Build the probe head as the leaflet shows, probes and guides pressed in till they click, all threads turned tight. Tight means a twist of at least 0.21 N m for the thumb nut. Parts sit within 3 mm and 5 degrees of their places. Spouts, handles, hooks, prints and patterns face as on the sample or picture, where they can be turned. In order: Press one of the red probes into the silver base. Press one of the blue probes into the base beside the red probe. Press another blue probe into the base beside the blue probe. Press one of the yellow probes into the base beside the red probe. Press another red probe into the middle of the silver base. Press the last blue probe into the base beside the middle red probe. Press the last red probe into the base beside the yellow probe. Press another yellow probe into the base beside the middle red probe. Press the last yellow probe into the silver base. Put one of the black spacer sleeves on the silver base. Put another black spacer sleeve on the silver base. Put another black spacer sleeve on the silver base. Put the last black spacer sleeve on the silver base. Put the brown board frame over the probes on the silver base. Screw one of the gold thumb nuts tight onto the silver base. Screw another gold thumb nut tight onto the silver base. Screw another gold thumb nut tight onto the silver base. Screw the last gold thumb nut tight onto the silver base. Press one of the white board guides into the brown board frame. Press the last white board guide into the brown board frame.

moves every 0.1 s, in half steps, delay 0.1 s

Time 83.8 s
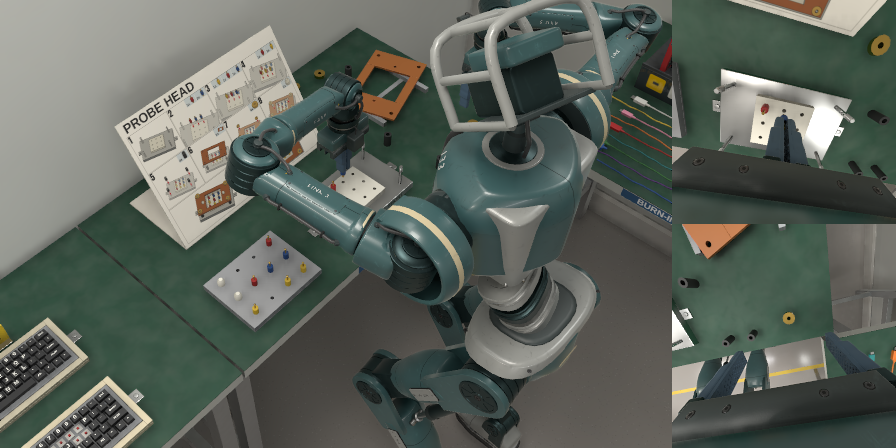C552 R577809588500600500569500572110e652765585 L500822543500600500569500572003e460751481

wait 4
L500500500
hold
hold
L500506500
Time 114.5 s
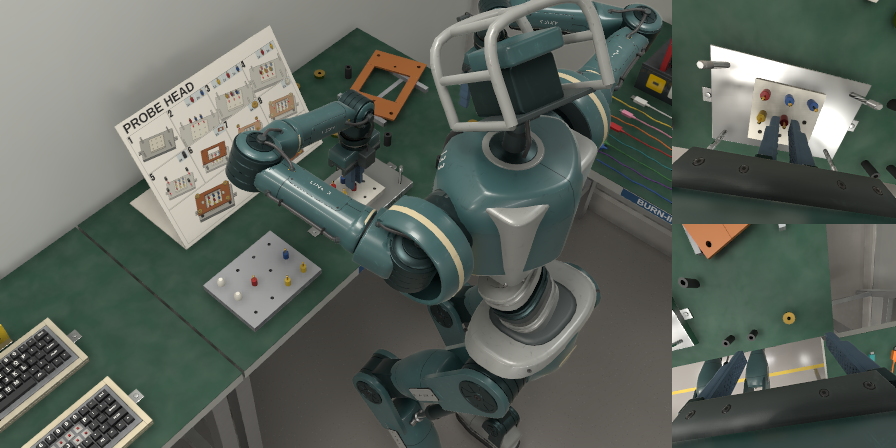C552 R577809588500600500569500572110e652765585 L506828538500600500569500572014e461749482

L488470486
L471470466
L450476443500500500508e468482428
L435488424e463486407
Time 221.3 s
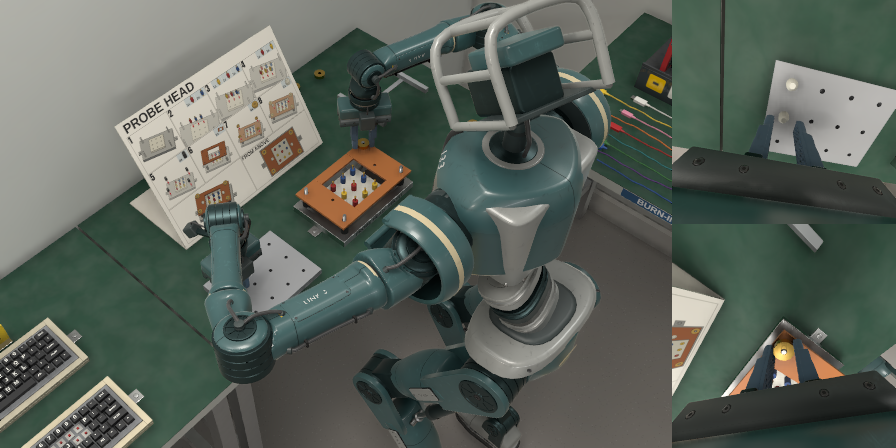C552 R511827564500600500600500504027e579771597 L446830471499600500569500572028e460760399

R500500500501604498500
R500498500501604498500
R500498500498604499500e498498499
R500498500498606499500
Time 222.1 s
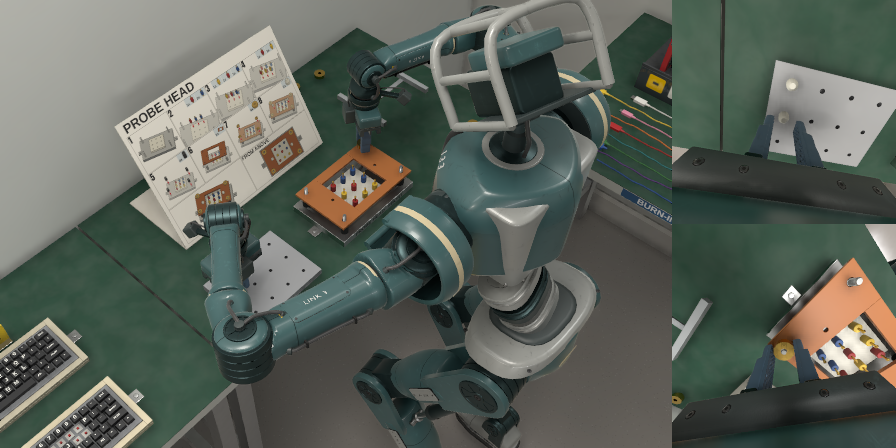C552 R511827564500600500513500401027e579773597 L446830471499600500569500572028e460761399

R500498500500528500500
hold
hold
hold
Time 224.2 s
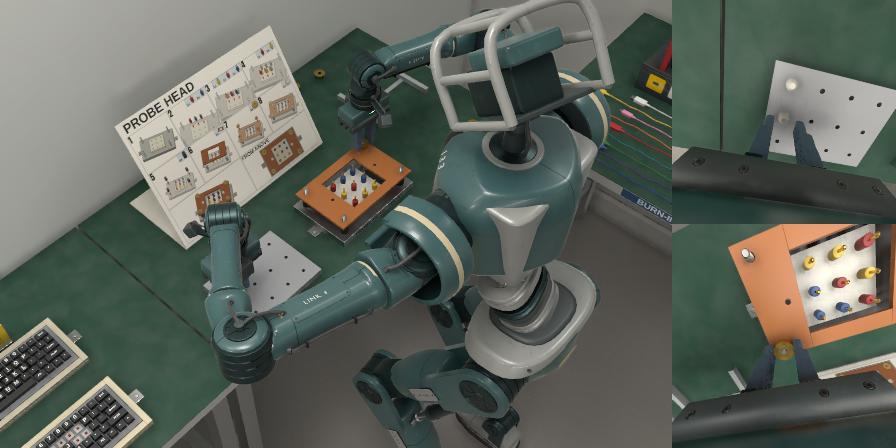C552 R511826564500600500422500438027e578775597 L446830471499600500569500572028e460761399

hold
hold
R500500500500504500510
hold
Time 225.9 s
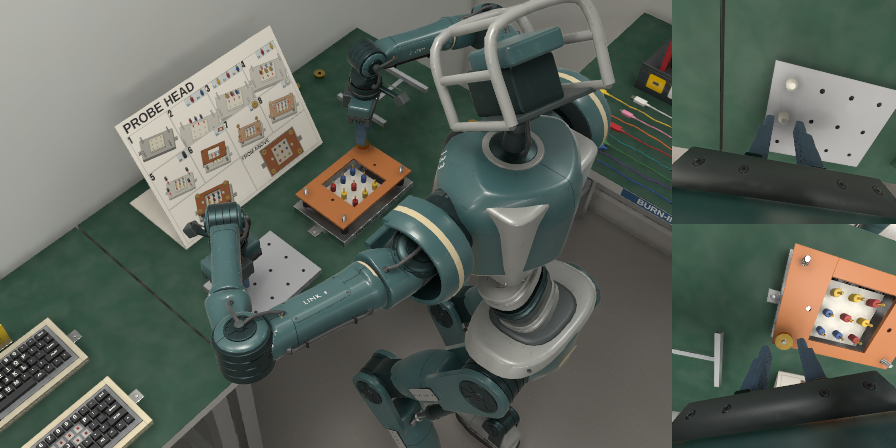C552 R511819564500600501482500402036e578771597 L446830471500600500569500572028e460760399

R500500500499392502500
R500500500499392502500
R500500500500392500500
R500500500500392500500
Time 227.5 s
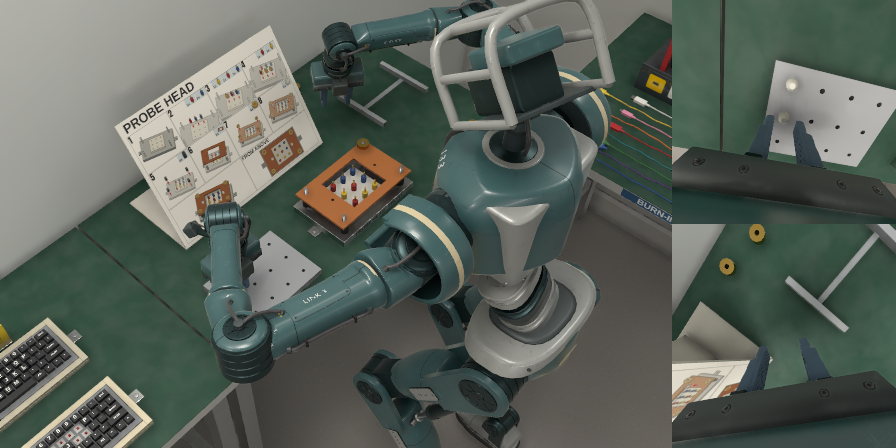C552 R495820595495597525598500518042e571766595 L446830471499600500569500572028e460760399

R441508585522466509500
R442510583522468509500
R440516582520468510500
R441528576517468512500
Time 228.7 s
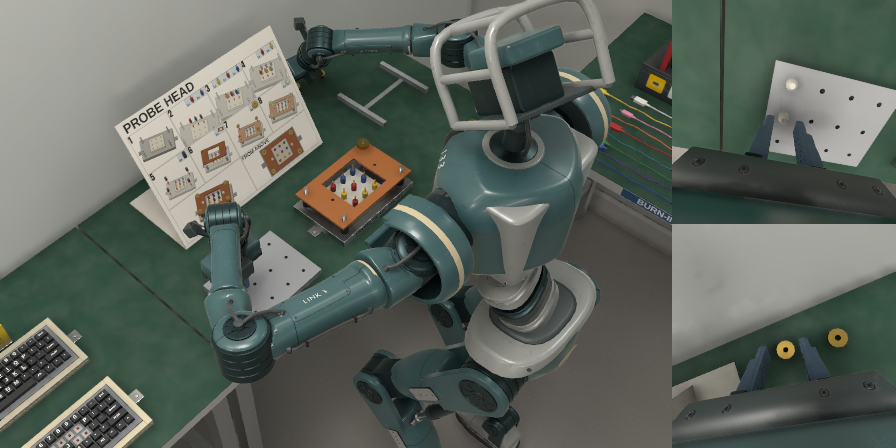C552 R471834627469585543580500560042e561774588 L446830471499600500569500572028e460760399

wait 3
R500512500
R500524500
R501530498
R500526500
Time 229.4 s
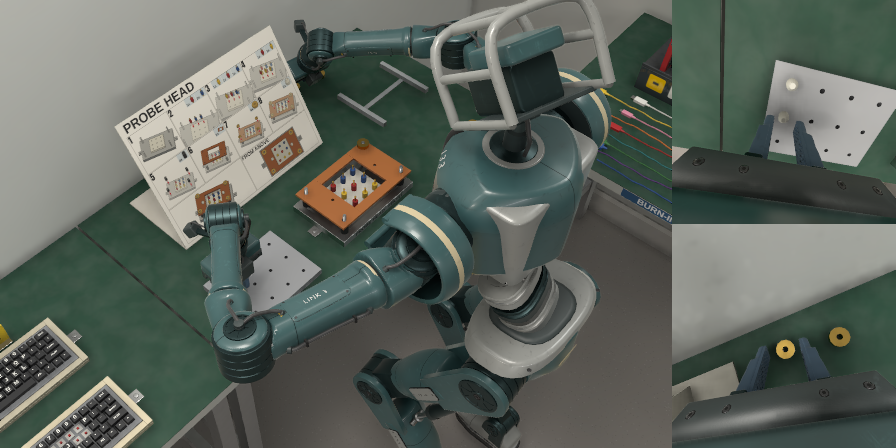C552 R471836627468585543580500560042e561776588 L446830471499600500569500572028e460760399

R500516500
hold
hold
R502500501500498500460
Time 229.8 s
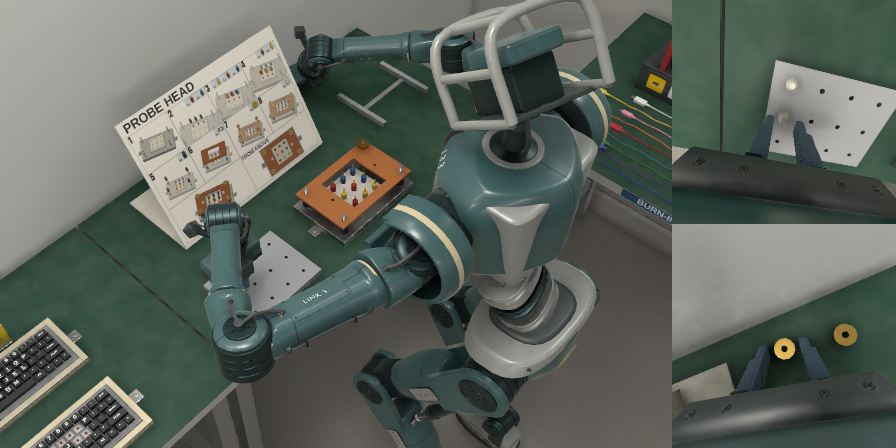C552 R471840627468585543580500560042e560777587 L446830471499600500569500572028e460760399

R502500501500498500460
R500500500500500500461
hold
hold
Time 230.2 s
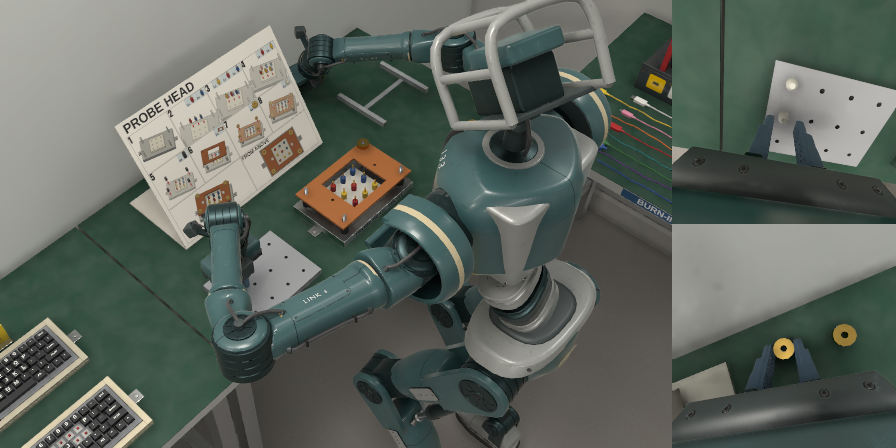C552 R471840627468585542580500560027e560777587 L446830471499600500569500572028e460760399

hold
R500496500
R500482500
R500460500500498500500
R500432500
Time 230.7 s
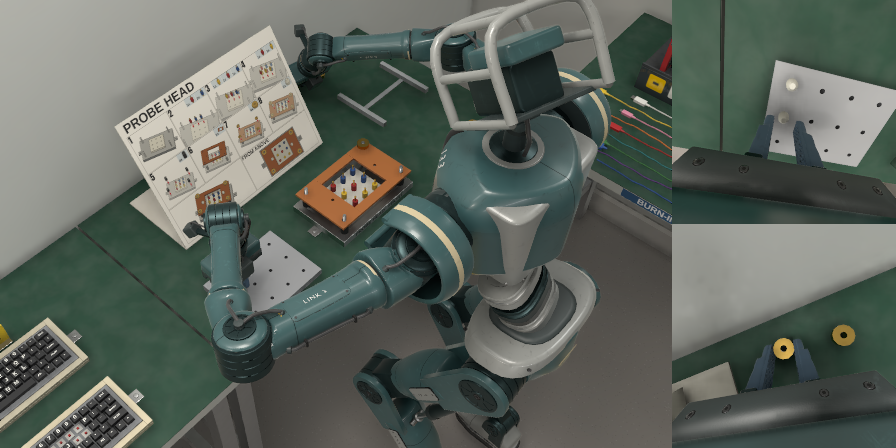C552 R471837627468585542580500560027e560777587 L446830471500600500569500572028e460760399

R500408500500496500500
R501392498500496500500
R502388494500494500500
R502392480500490500500
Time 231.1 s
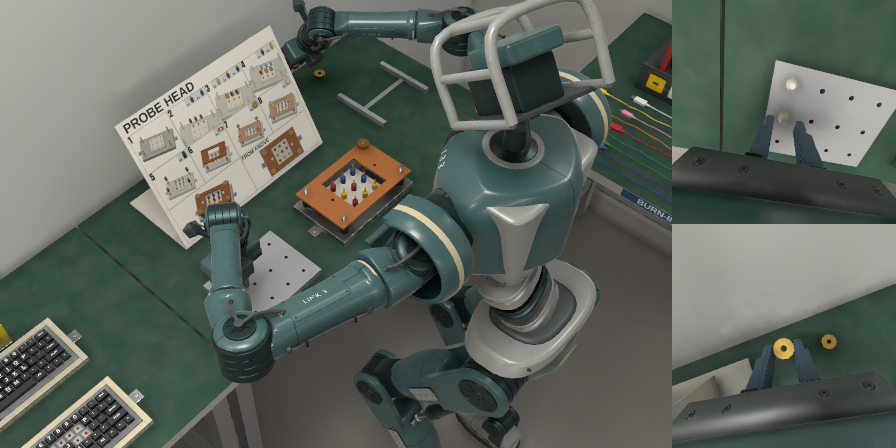C552 R471818627467585542578500562027e563768590 L446830471499600500569500572028e460760399

R507396462500484500500
R511416434500478500500
R516436411500472500500
R519460395500468500500
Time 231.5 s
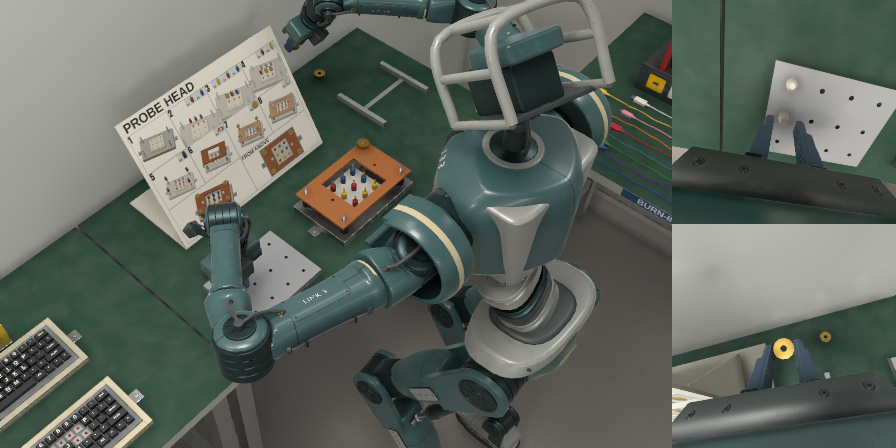C552 R473799617462585537570500572027e568758593 L446830471500600500569500572028e460760399

R521476389498466499500
R519484387499464498500
R518484384500464500500
R516486384500466500500
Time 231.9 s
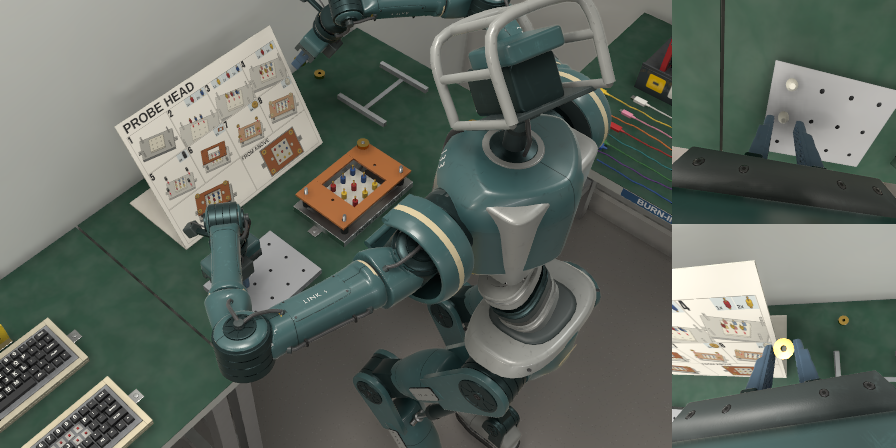C552 R477793594454585527550500587027e575755596 L446830471500600500569500572028e460760399

R514488383500466500500
R510490382500464500500
R509490381500464500500
R505492380499466498500
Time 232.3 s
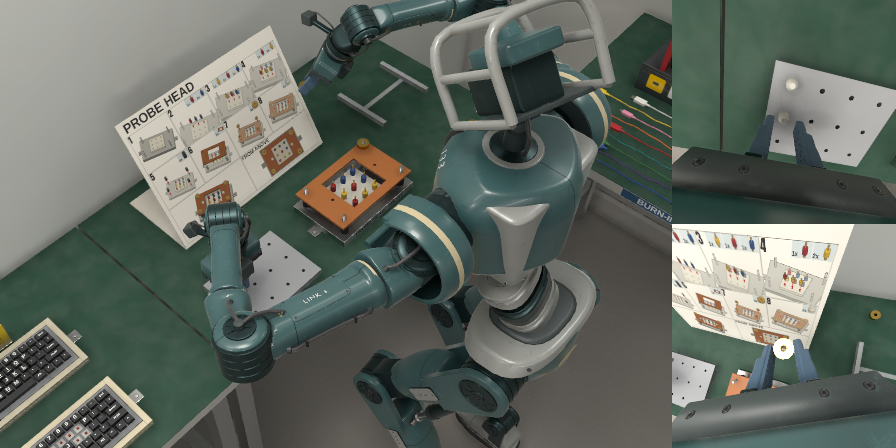C552 R480790570449584515527499596027e575754596 L446830471500600500569500572028e460760399

R500496381499466498500
R496504382500466500500
R495516386500466500500
R493542400500470500500
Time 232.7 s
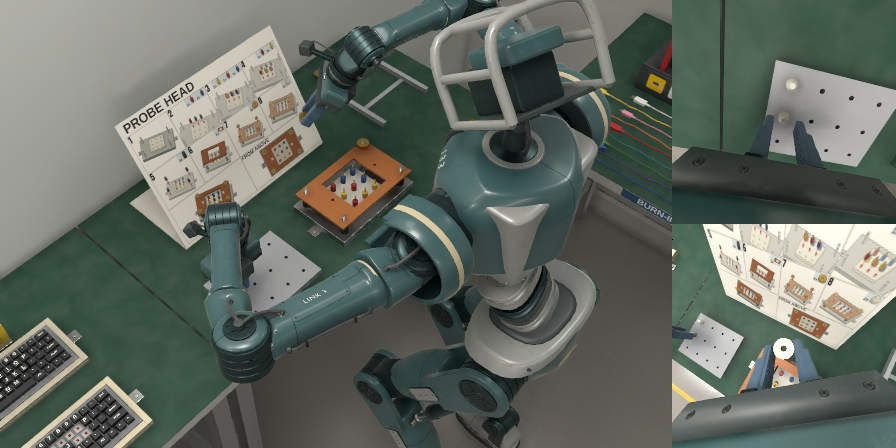C552 R480790545447585502503499600027e568752592 L446830471499600500569500572028e460760399

R493570419498476499500
R495588453498486501500
R499592477
R500574492500498500500
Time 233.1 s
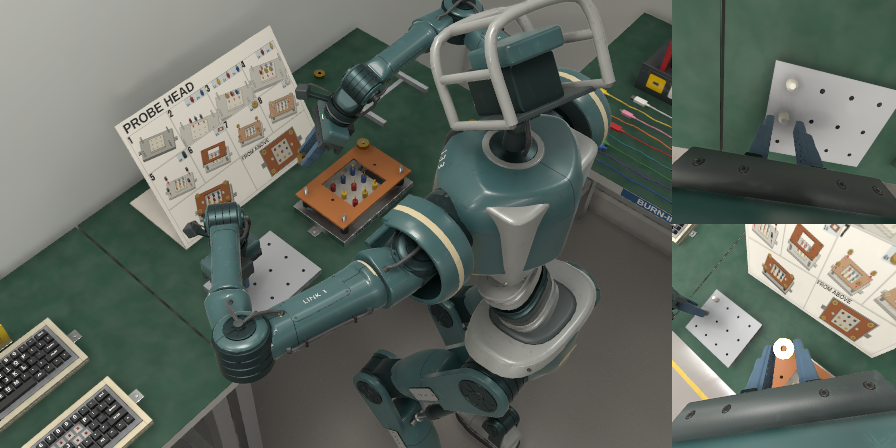C552 R479805531447585494488500599027e560759588 L446830471499600500569500572028e460760399

R499550498
R499528502
R499518502
hold
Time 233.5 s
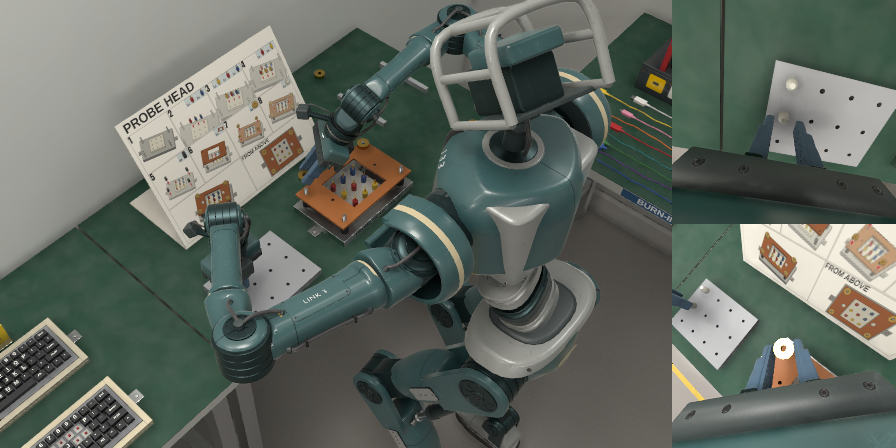C552 R479814530448585494488500599027e560765588 L446830471499600500569500572028e460760399

hold
hold
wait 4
R502514501
R502528501
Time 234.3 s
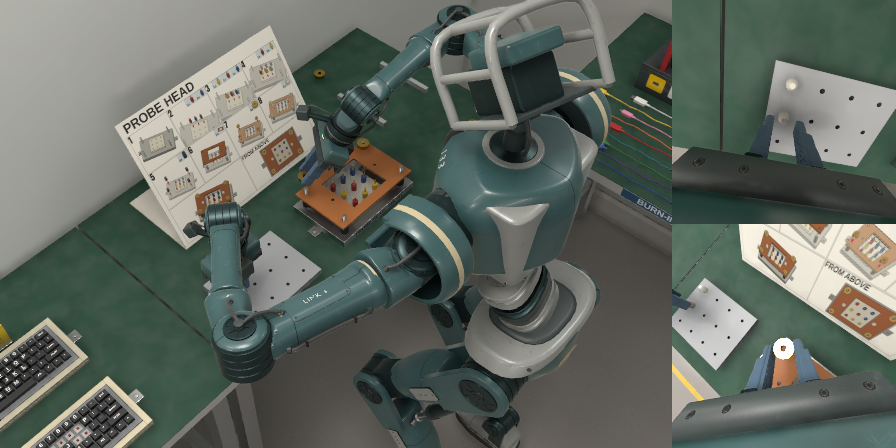C552 R479815530448585494488500599027e560766588 L446830471499600500569500572028e460760399

R502534501
R500528500
R500520500
R500518500
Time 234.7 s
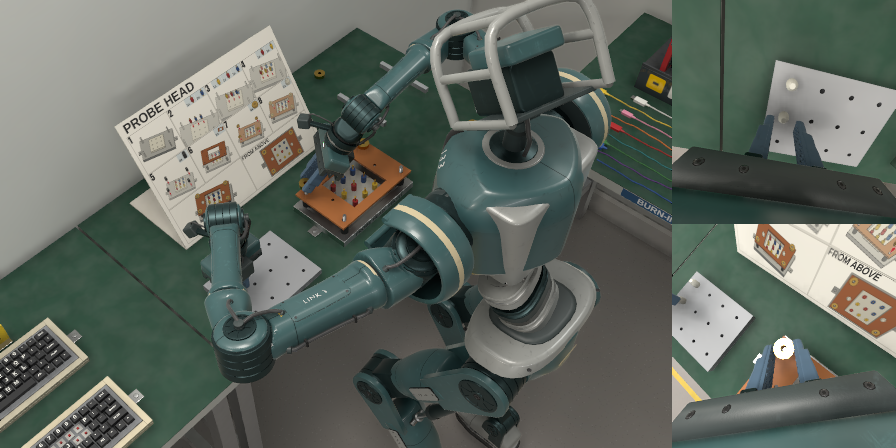C552 R479821530448585494488500599027e560769588 L446830471499600500569500572028e460760399

R500518500
R500520500
R500510500
hold
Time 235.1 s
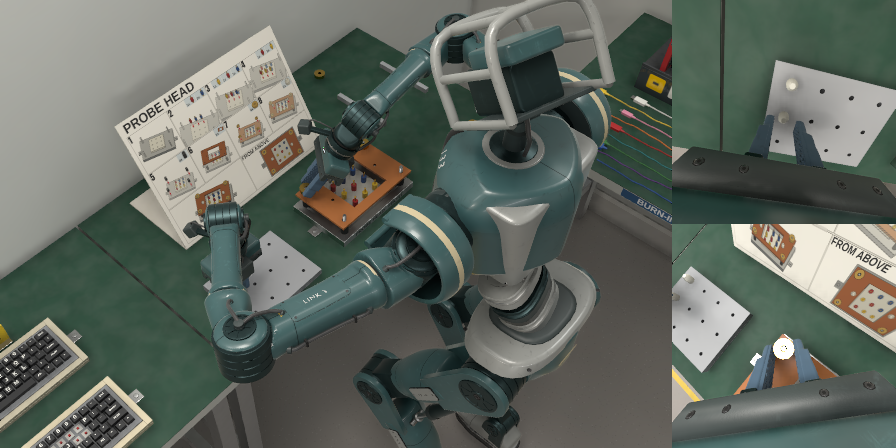C552 R480825530448585494488500599027e560771588 L446830471499600500569500572028e460760399

hold
R500504500500500500510
R500504500500500500509
hold
hold
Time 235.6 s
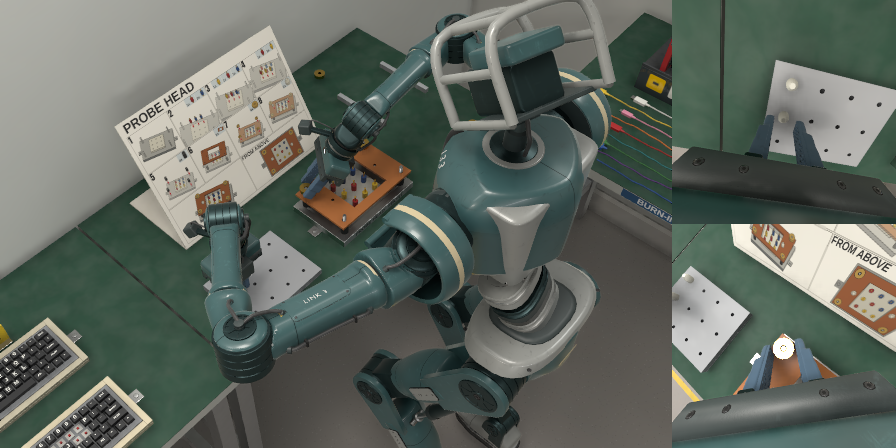C552 R480825530448585494488500599035e560771588 L446830471499600500569500572028e460760399

R500498500501500498500
R500500500502500492500
R498500499502500486500
R498500499503500478500
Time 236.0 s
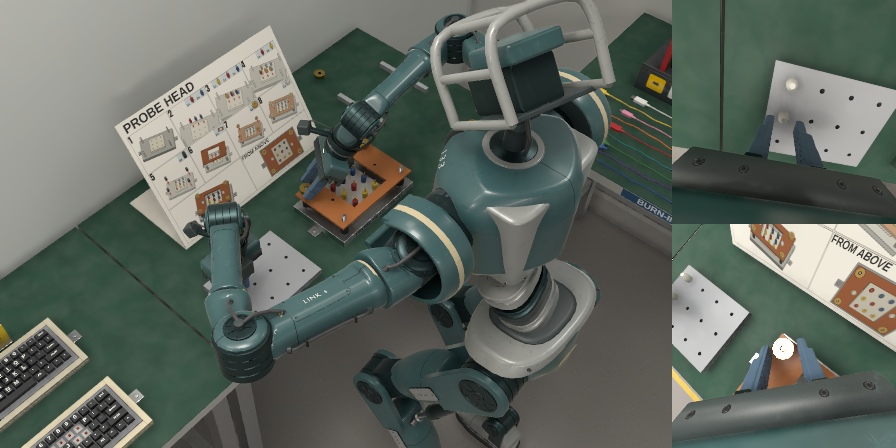C552 R479825530449586494488500599036e559771587 L446830471499600500569500572028e460760399

R501500498503500470500
R502500499504500466500
R501502498503500463500
R500502500502500465500
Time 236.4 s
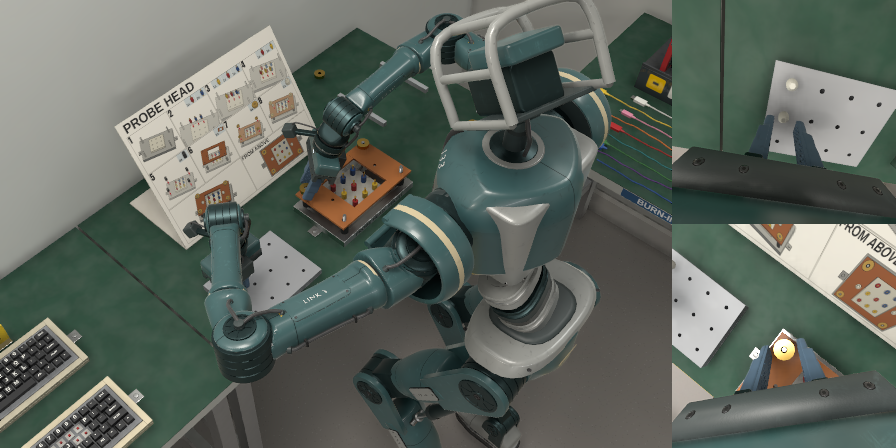C552 R479825530467594496488500599036e553767583 L446830471499600500569500572028e460760399

R502502499504498466500
R502500499503498468500
R501500498504500474500
R500500500501500482500
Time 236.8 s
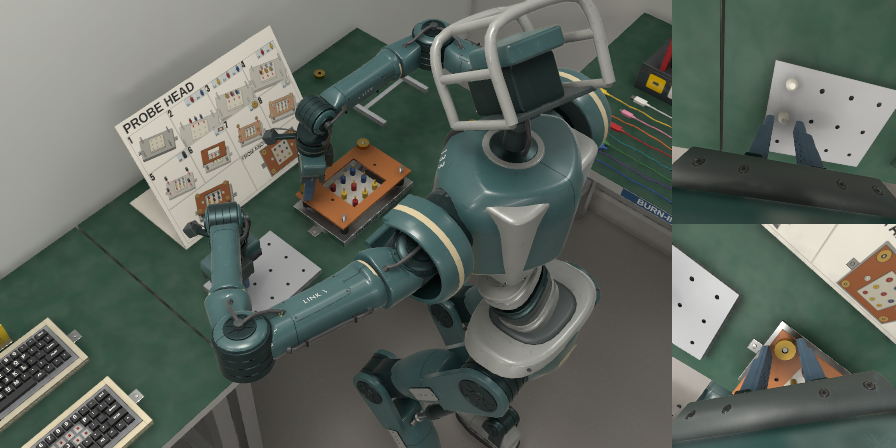C552 R480826530491600499487500599036e545765575 L446830471499600500569500572028e460760399

R500500500501500490500
hold
hold
hold
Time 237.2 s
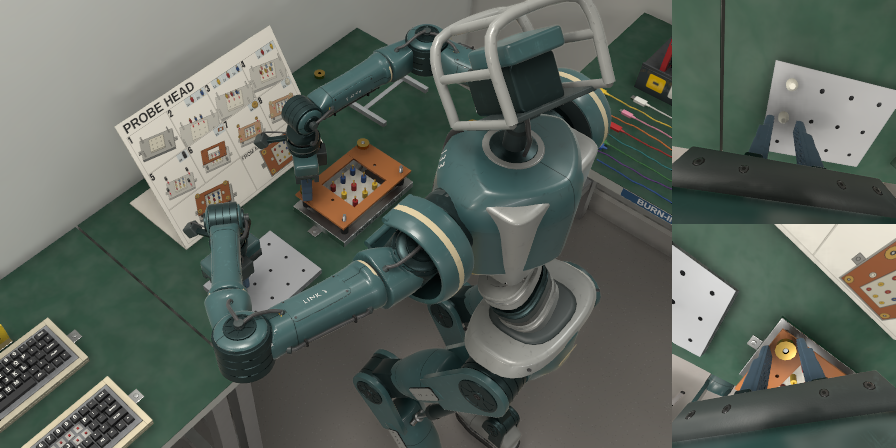C552 R480826530500600499488501599036e542765571 L446830471499600500569500572028e460760399

R502500501500500500464
hold
R501500498500500500500
hold
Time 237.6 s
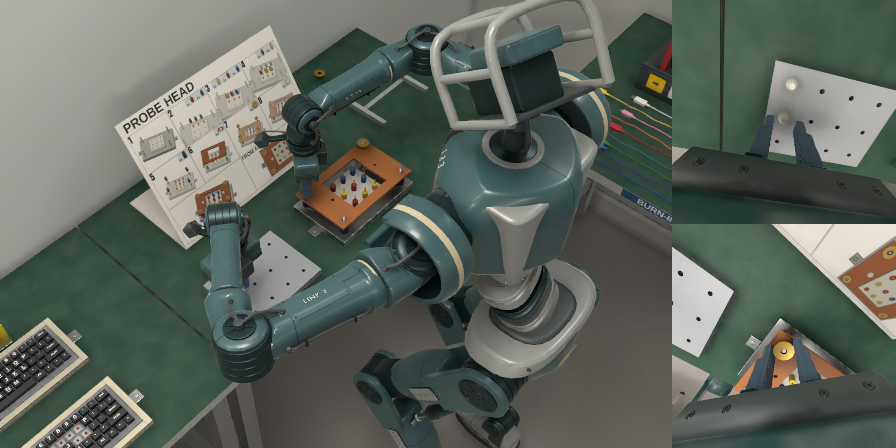C552 R480826531500600500488500599027e542765572 L446830472500600500569500572028e460760399

R501502496
R501504496
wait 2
R499506496500544500500
R499506496500588500500
R501506496500608500500
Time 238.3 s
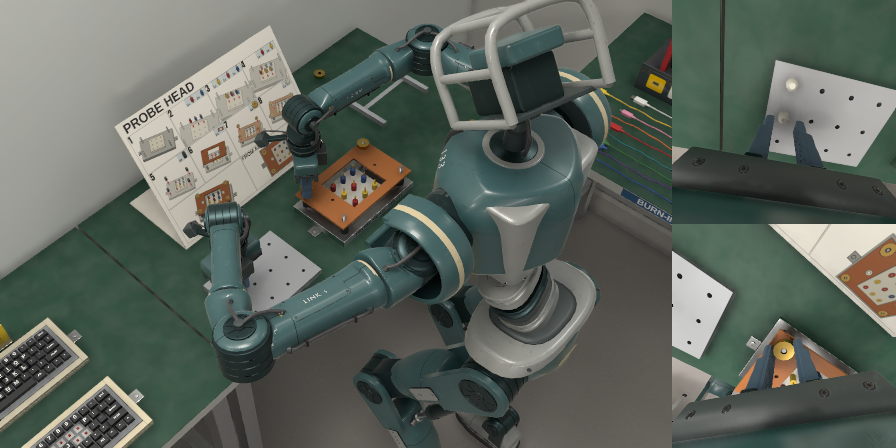C552 R480826531500600500498500600027e542765572 L446830471499600500569500572028e460760399

R501504496498608499500
R501504496498612499500
R501504496499612498500
R501504498499610498500
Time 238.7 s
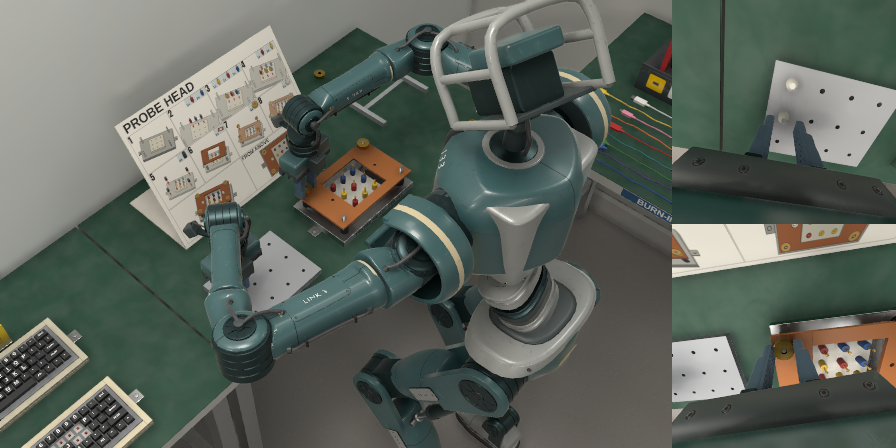C552 R480826531500600500569500573027e542765572 L446830471499600500569500572028e460760399

R501504498498610499500
R501504498501612498500
R501504498501612498500e498494499
R501504498500612500500
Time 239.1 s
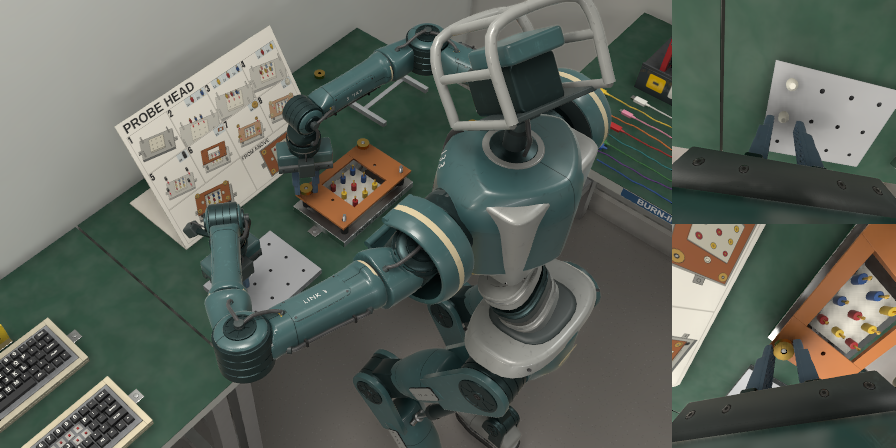C552 R479826531500600500600500503027e542765572 L446830471499600500569500572028e460760399

R501504498498612499500
R501504498499612498500
R501504496499610498500
R501504496499612498500
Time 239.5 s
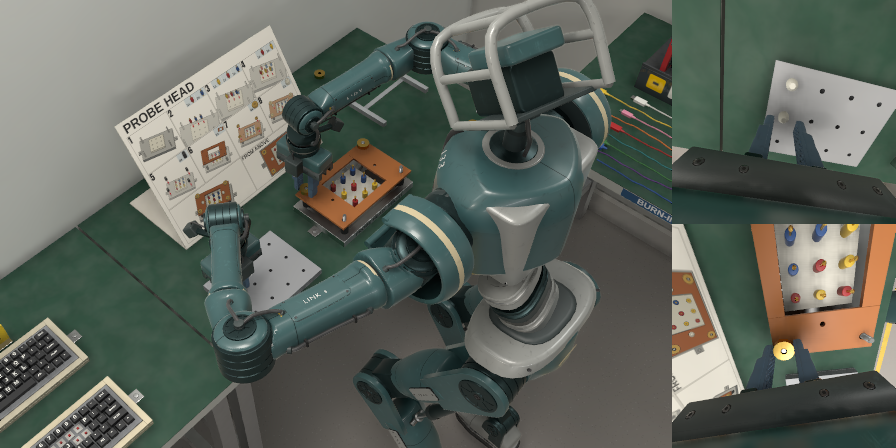C552 R479826531499600500573501432027e542764572 L446830471499600500569500572028e460760399

R501504496498612499500
R503504497498610499500
R503504497499610498500
R501504496499612498500
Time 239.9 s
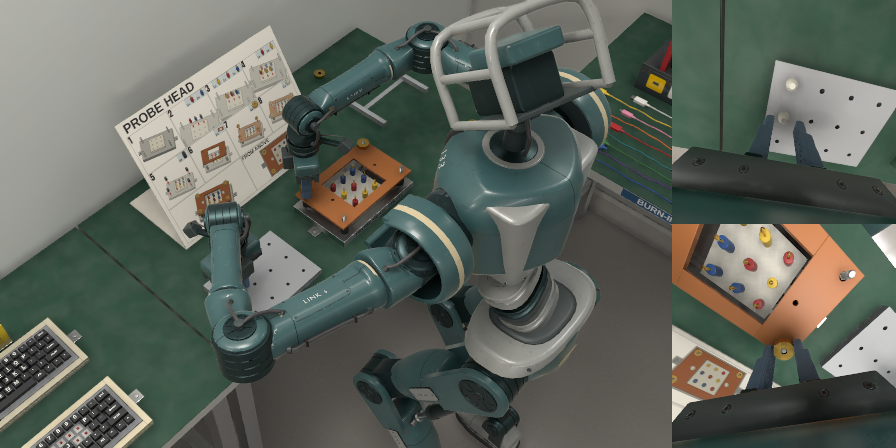C552 R479826531499600501504501400027e542763572 L446830471499600500569500572028e460760399

R501504496499612498500
R501504496498612499500
R501504496498610499500
R501504496498610499500
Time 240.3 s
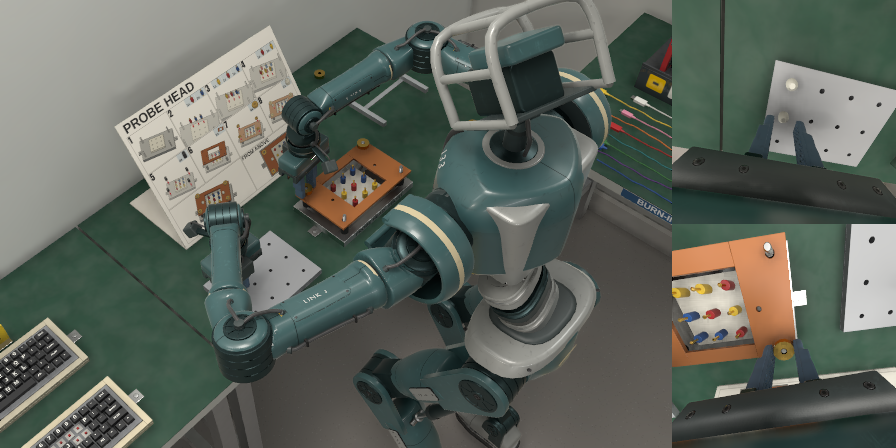C552 R479826531500600501431500428027e542763571 L446830471499600500569500572028e460760399

R501504496498610499500
R501504496499610498500
R502504494498612499500
R502504494498612499500
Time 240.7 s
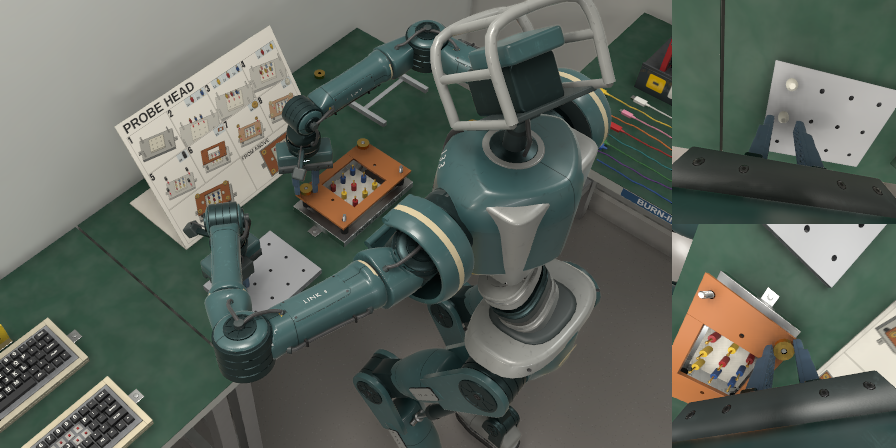C552 R479826531500600501400500496027e542763571 L446830471499600500569500572028e460760399

R501502496498604499510
R501502496498560499506
R501502496498506499500
R501502498498448499500
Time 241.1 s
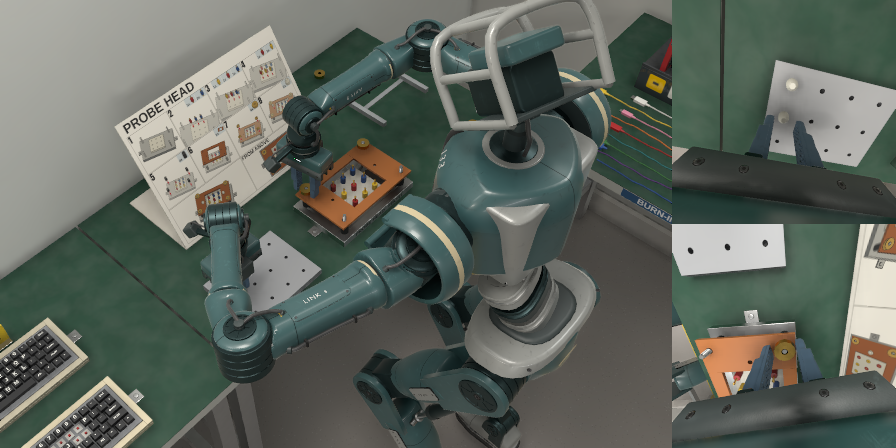C552 R480826530500600500419500558033e542762571 L446830471499600500569500572028e460760399

R500500500500408500500
R500500500500388500500
R498500499499382502500
R500500500499382502500
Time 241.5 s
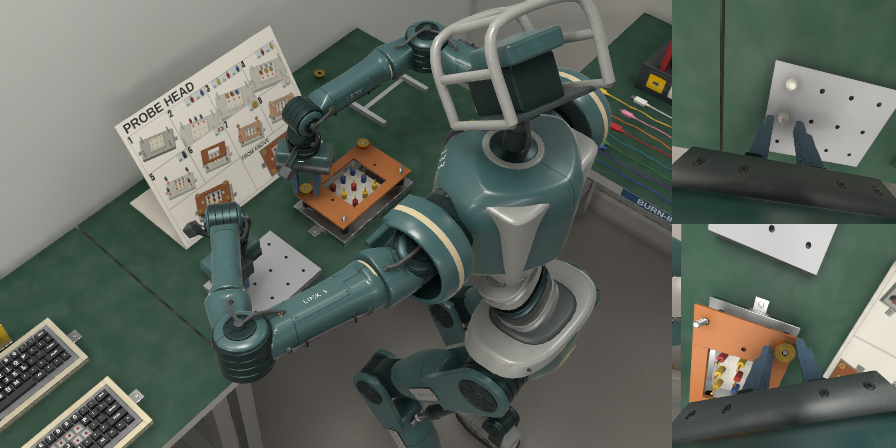C552 R480826530500600500400500508033e542763571 L446830471499600500569500572028e460760399

R500500500501384502500
R500500500502384501500
R500500500500382500500
R500500500500384500500
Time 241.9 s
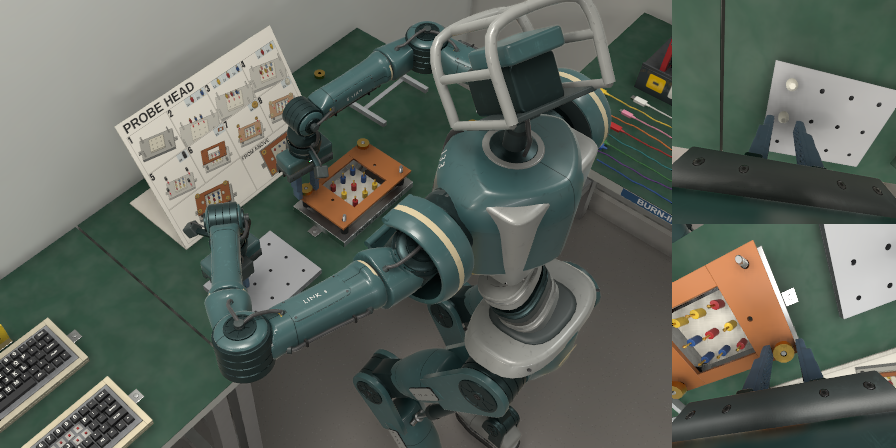C552 R480826530500600500428500431033e542763571 L446830471499600500569500572028e460760399

R499500502499384502500
R500500500499384502500
R500500500499382502500
R500500500500382500500
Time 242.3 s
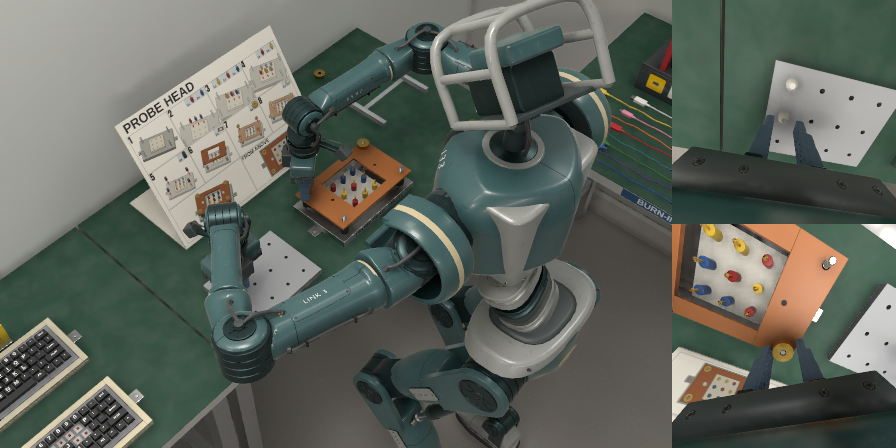C552 R480826530500600500502500400033e542764571 L446830471499600500569500572028e460760399

R500500500500382500500
R500500500500382500500
R500500500499382502500
R500500500499382502500
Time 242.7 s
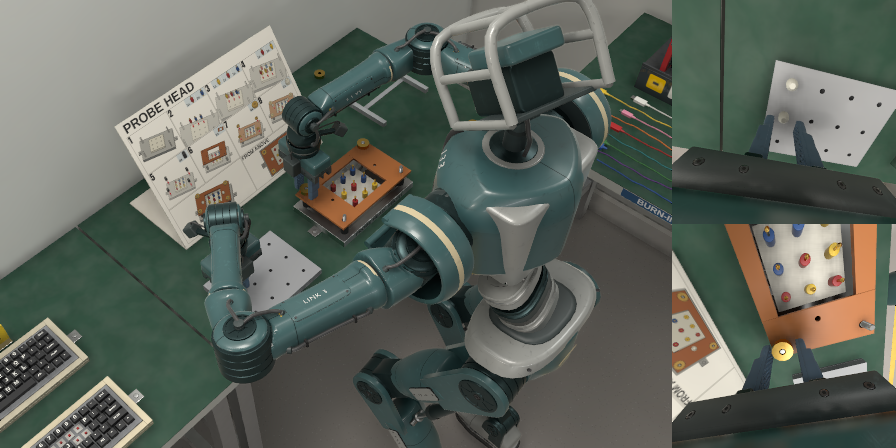C552 R480826530500600500576500435033e542764571 L446830471499600500569500572028e460760399

R500502500500382500500
R500502500500384500500
R500500500500382500500
R500498500499382502500
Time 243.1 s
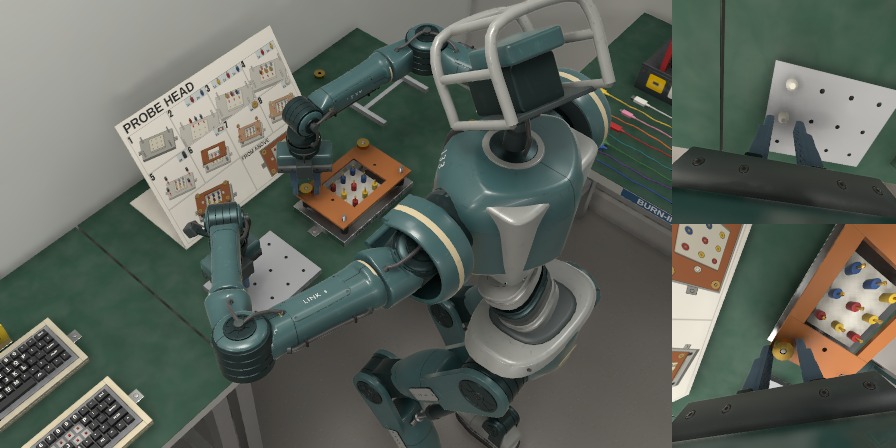C552 R480826530500600500599500512033e542765571 L446830471499600500569500572028e460760399

R500500500499382502500
R500500500500382500500
R500500500500384500500
R500500500499382502500
